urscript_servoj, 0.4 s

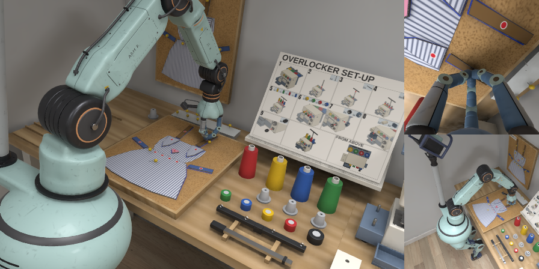R joints 8 35 99 2 35 -8, 499 -71 24, 4 0 -100, 100 -3 4, 0, tips 0 -6 146, 5 3 146, -6 3 146. Torso joints 262. Base. Camera -525 -574 668, 78 40 -49, 50 -86 9
servoj([0.1356, 0.6142, 1.7360, 0.0387, 0.6063, -0.1318])
rq_move(255)
set_thumb([0.000, -0.006, 0.146])
set_index([0.005, 0.003, 0.146])
set_middle([-0.006, 0.003, 0.146])
set_torso([0.262])
set_base([0.000, 0.000, 0.0000])

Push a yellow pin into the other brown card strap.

servoj([0.1360, 0.5946, 1.7368, 0.0378, 0.6249, -0.1310])
rq_move(249)
set_thumb([0.000, -0.013, 0.146])
set_index([0.010, 0.007, 0.145])
set_middle([-0.011, 0.006, 0.146])
